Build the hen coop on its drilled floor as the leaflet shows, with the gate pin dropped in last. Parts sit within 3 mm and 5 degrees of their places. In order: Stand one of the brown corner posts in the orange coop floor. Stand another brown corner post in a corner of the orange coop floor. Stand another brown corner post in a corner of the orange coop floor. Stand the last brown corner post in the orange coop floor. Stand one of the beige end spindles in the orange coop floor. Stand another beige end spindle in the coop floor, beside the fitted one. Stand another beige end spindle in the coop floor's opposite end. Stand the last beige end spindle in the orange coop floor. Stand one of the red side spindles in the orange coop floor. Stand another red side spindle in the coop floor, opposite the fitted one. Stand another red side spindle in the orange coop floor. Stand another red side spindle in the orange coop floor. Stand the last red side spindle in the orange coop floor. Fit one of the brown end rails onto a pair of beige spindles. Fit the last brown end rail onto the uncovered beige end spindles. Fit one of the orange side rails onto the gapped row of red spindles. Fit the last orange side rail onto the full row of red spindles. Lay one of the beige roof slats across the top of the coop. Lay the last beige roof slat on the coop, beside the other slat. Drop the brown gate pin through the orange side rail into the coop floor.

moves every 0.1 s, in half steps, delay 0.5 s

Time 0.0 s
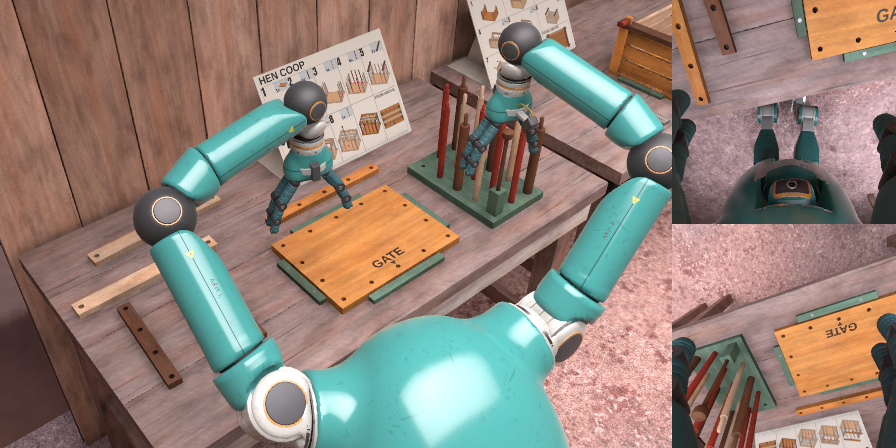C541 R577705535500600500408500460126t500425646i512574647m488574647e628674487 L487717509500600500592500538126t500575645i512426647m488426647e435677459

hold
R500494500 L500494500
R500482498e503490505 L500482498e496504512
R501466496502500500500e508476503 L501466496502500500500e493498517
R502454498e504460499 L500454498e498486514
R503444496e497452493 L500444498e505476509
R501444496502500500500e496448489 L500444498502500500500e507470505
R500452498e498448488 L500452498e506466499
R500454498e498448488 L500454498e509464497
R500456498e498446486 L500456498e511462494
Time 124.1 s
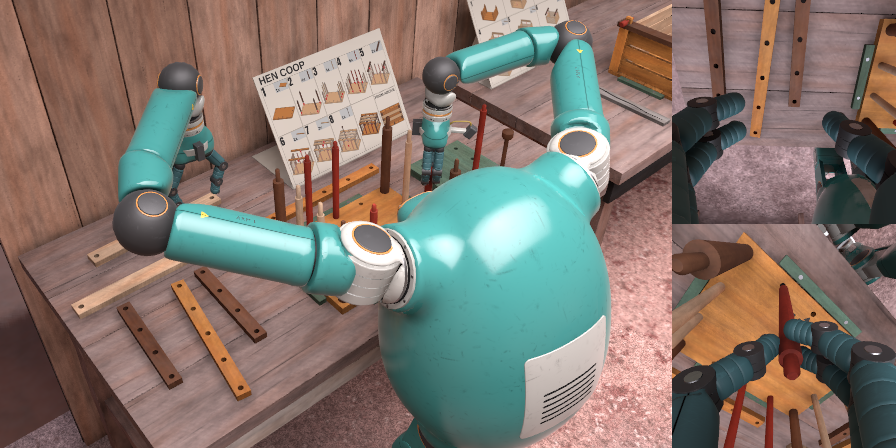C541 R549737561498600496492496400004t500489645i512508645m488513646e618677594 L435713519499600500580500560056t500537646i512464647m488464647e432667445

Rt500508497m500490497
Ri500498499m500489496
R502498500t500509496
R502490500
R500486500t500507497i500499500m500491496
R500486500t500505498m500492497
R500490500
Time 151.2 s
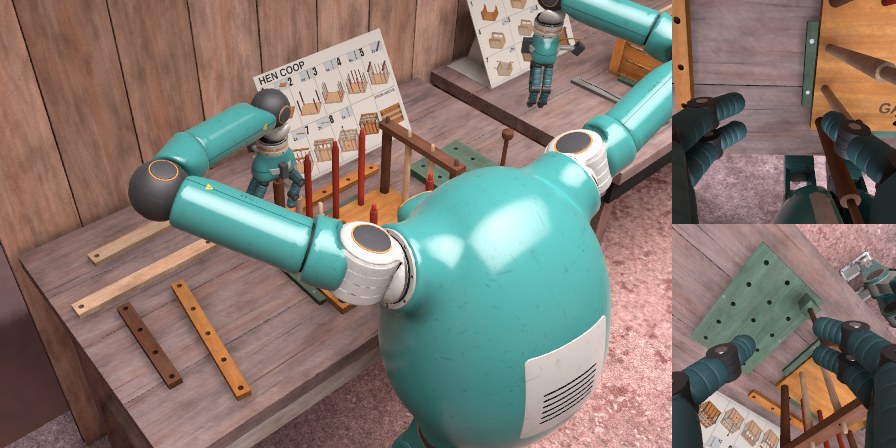C541 R609713604500600500492500400041t500470645i512528647m488529646e669669562 L465736529498600501581501559055t500536645i512464647m488464647e431672460

L409542452
L409542452
L409544450500502500500
L411548453
L416554458
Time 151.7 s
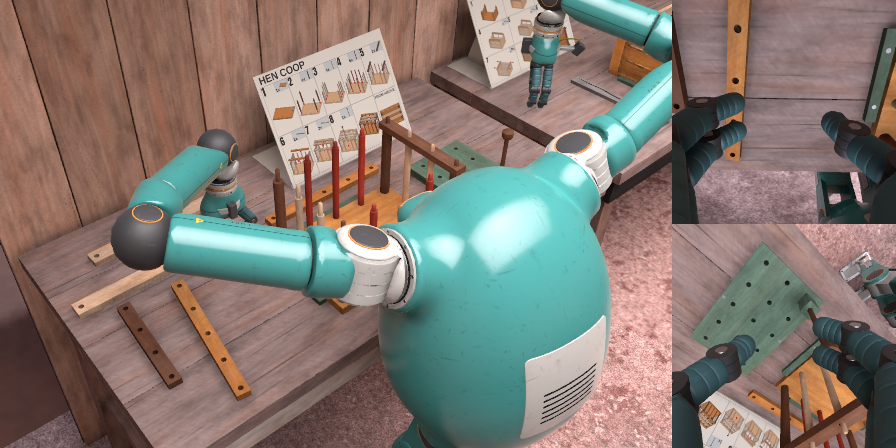C541 R609713604500600500492500400041t500470645i512528647m488529646e669669562 L444746516499600500581501558055t500536645i512464647m488464647e430674443

L421562461
L433570465
L446572471
L466560482
L487544494
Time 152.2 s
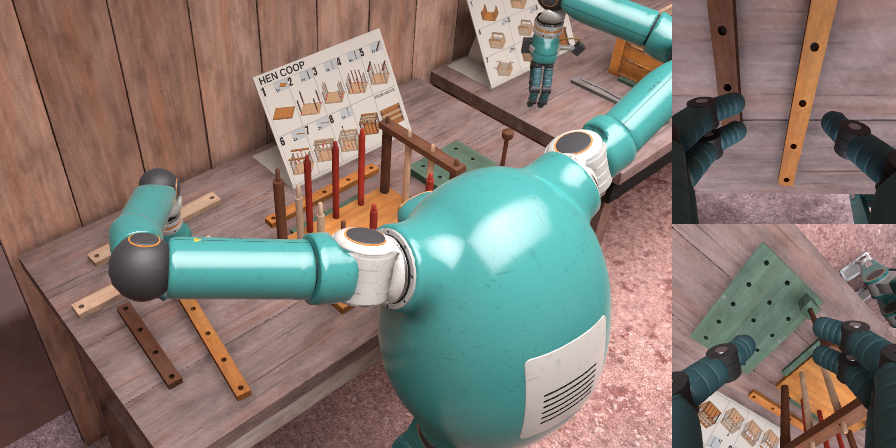C541 R609713604500600500492500400041t500470645i512528647m488529646e669669562 L419758503500600500582500557055t500536645i512464647m488464647e431678433

L496522499
L500506500500502500500
hold
hold
L502516502t500496500i500504500m500504500
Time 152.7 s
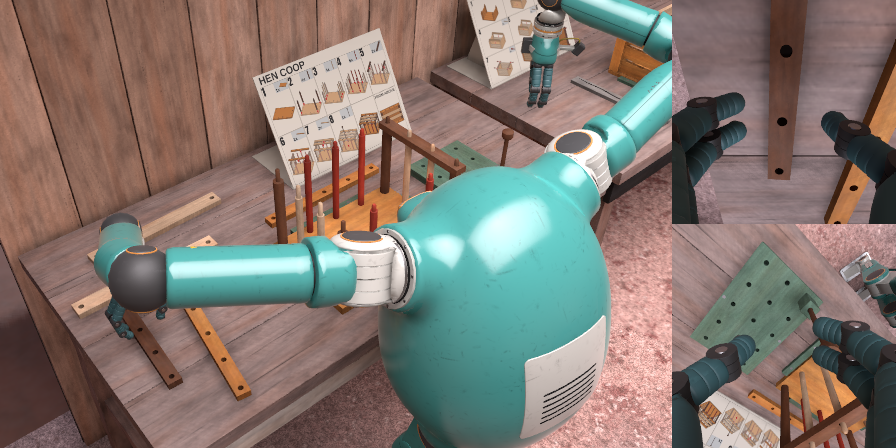C541 R609713604500600500492500400041t500470645i512528647m488529646e669669562 L402775495500600501582500558055t500536645i512464647m488464647e430684433

L501530506t500495500i500505500m500505500e495508517
L501538506t500495500i500505500m500505500
L501538506500498502500t500495500i500505500m500505500
L502534502t500495500i500505500m500505500
L500526500500500500500t500495500i500505500m500505500
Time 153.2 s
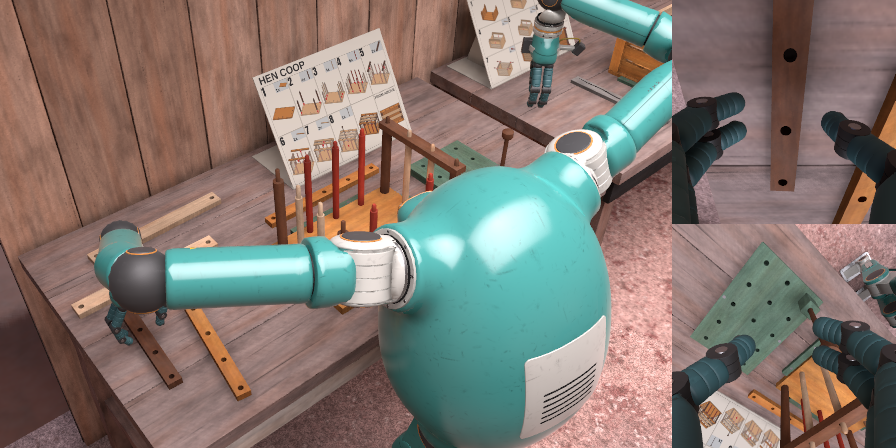C541 R609713604500600500492500400041t500470645i512528647m488529646e669669562 L402778495499600501582500557055t500536645i512464647m488464647e430685434

L498514500t500495500i500505500m500505500
Lt500495500i500505500m500505500
Lt500495500i500505500m500505500
Lt500495500i500505500m500505500
Lt500495500i500505500m500505500
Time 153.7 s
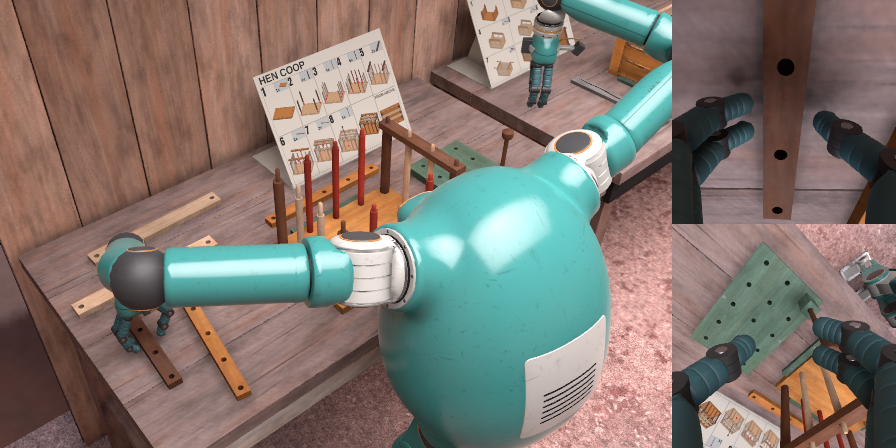C541 R609713604500600500492500400041t500470645i512528647m488529646e669669562 L402787496499600500582501558041t500529646i512471647m488471647e428688438

Lt500496499i500503499m500503499
Lt500487495i500510496m500510496
L500498502t500479491i500516494m500516494
L500484502t500477489i500518493m500518493
L500470500t500477490i500518494m500519494
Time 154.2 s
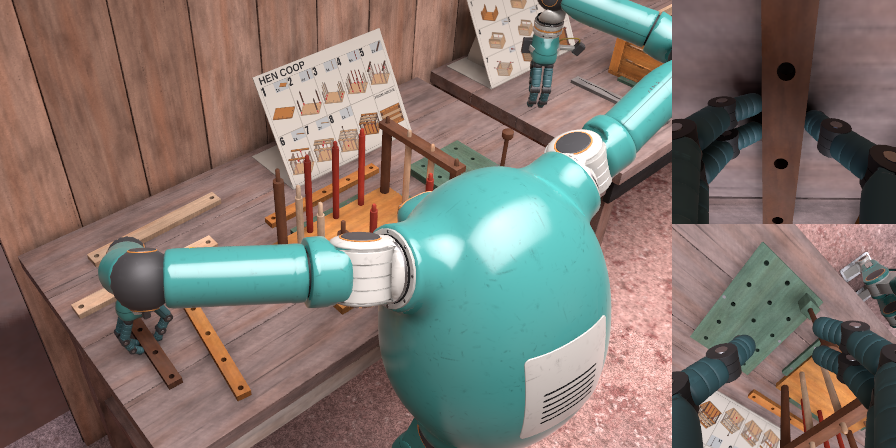C541 R609713604500600500492500400041t500470645i512528647m488529646e669669562 L402789496499600500582501557027t500522646i512478647m488478647e428689439

L500464500
L500468500i500519493m500519493
L502480500
L500494500
hold
hold
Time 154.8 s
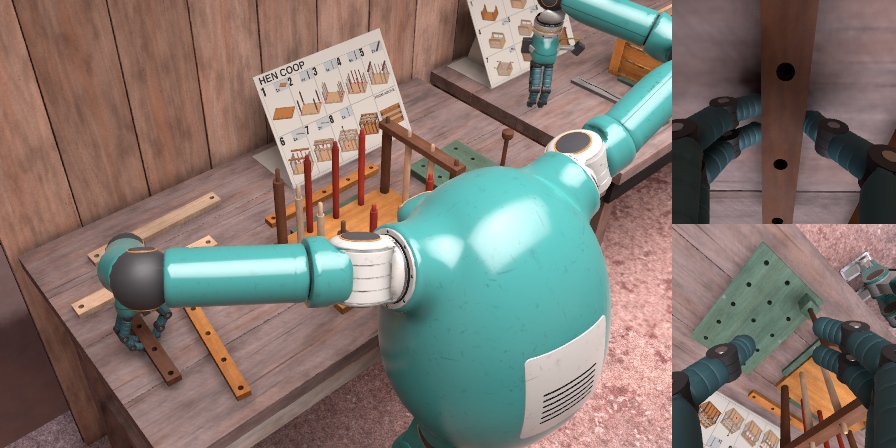C541 R609713604500600500492500400041t500470645i512528647m488529646e669669562 L402786497499600500582501557024t500520645i512479646m488479646e428688438

L502484500
L508464503
L518440511
L531428519
L544420528
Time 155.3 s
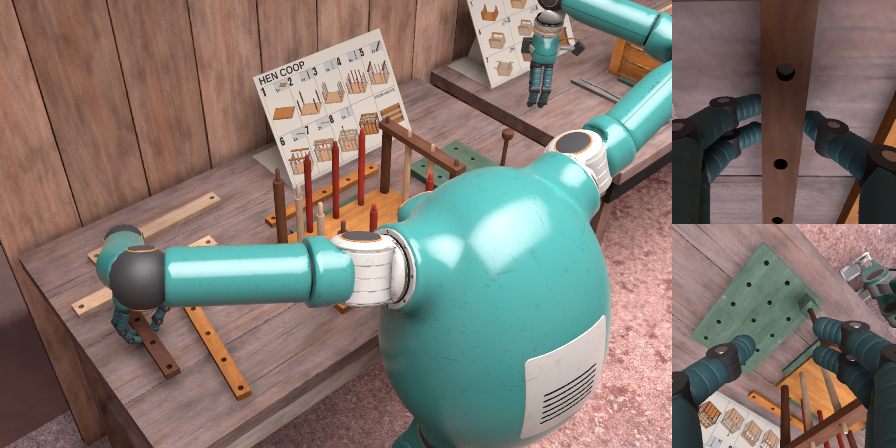C541 R609713604500600500492500400041t500470645i512528647m488529646e669669562 L402782497499600500582501557024t500520645i512479646m488479647e429686437

L555422533500498500500
L563426537
L566430539498498498500e502478514
L570432542498496498500e500478522
L572434542e500480526
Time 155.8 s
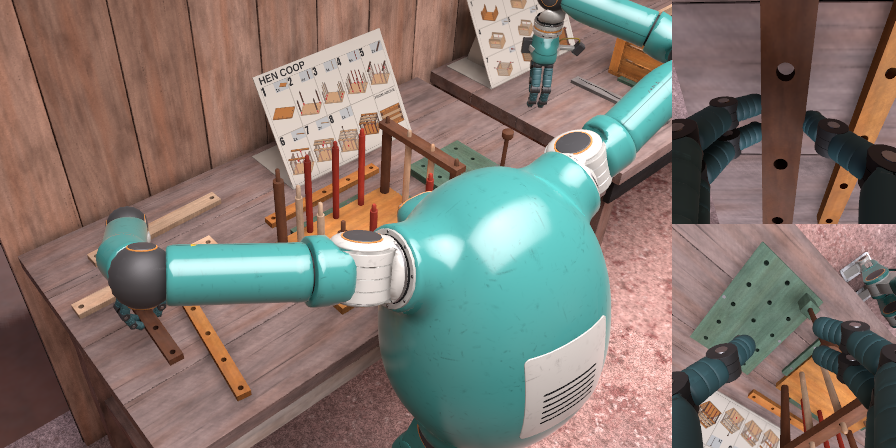C541 R609713604500600500492500400041t500470645i512528647m488529646e669669562 L406770499499600500582501557024t500520645i512479646m488479647e430682434

L572436542500498500500
L574438543500496500500
L574440545
L576442545
L578446545498498498500
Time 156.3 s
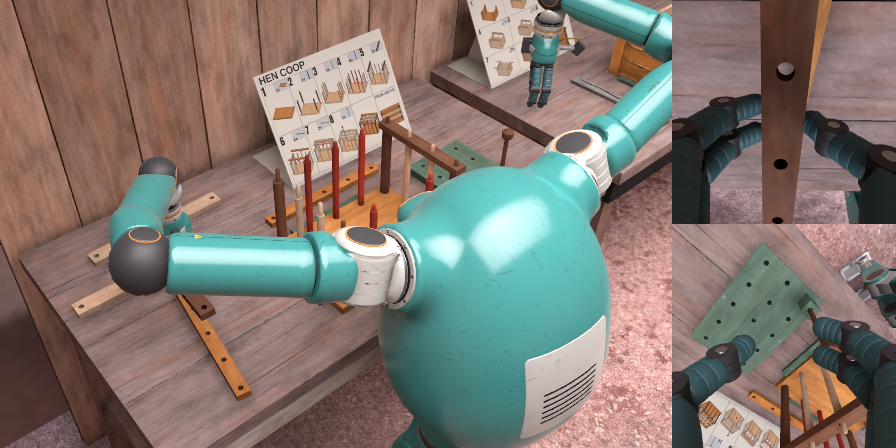C541 R609713604500600500492500400041t500470645i512528647m488529646e669669562 L423750508499600500581501559024t500520645i512479646m488479647e431676435

L579448548e506476564
L581452548500498500500e509474566
L583458548e513476571
L587466549e518476576
L587478549
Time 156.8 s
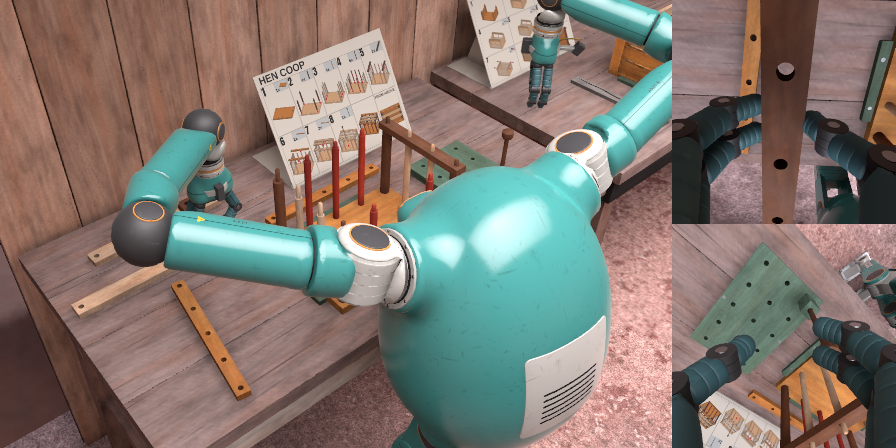C541 R609713604500600499492499400041t500470645i512528647m488529646e669669562 L443734520498600500579501561024t500520645i512479646m488479647e431672446

L582498544
L573518536
L547526522
L523528510
L506518503
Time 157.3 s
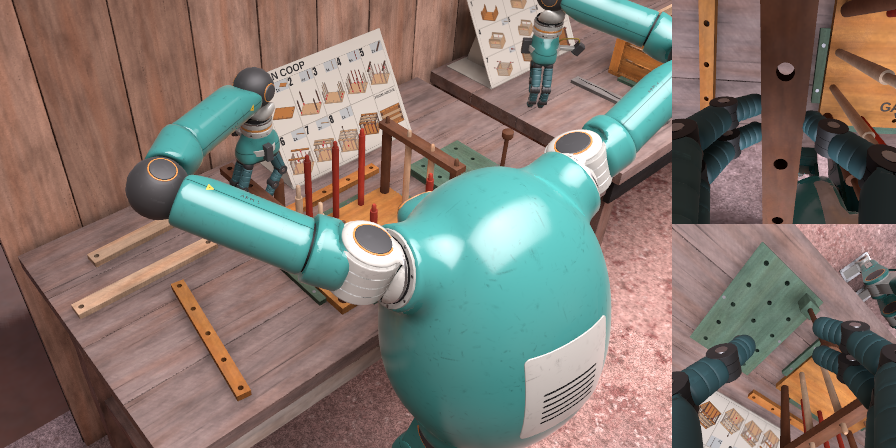C541 R609713604500600499492499400041t500470645i512528647m488529646e669669562 L465722532498600499579502562024t500520645i512479646m488479647e434665465

L500506500502500498500
hold
hold
L511502510
L521506518
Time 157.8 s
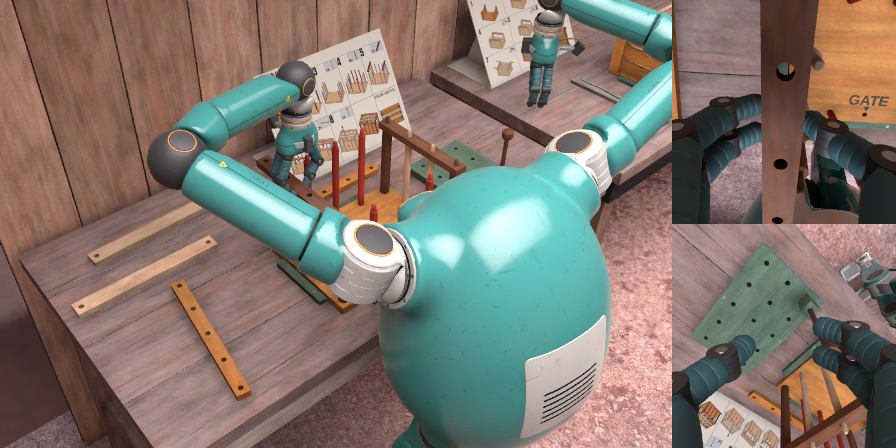C541 R609713604500600500492500400041t500470645i512528647m488529646e669669562 L481726540498600498578502562024t500520645i512479646m488479647e438665480

L523508518
L520510513
L511512508
L502514502
L500516500
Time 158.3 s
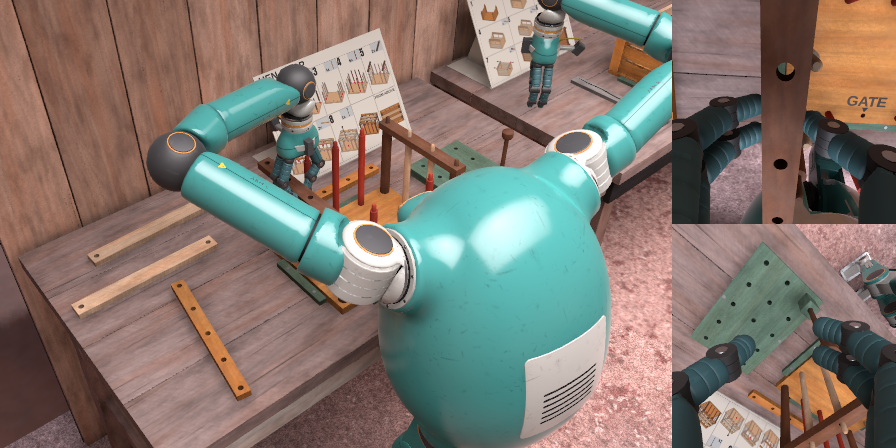C541 R609713604500600500492500400041t500470645i512528647m488529646e669669562 L482727540499600499578501562024t500520645i512479646m488479647e438666480

L500518500
hold
hold
hold
L500500500
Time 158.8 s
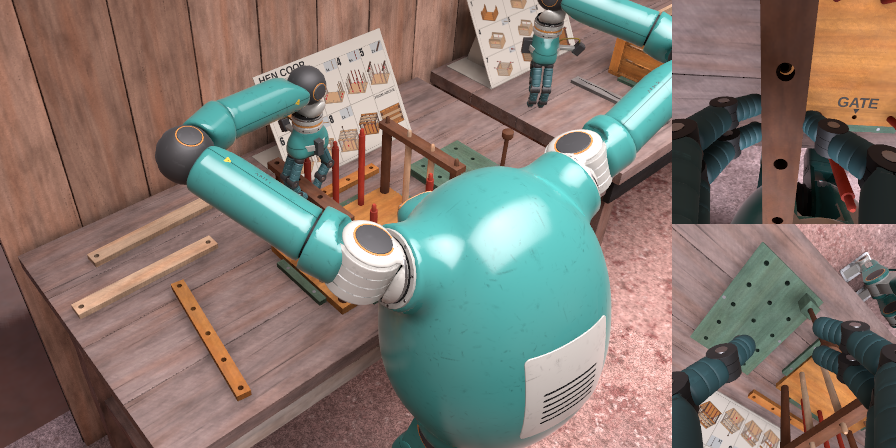C541 R609713604500600500492500400041t500470645i512528647m488529646e669669562 L486729544499600499578501562024t500520645i512479646m488479647e440667485

L500502500
L500512500498500500500
L500520500
L500524500e499504504
L500524498
hold
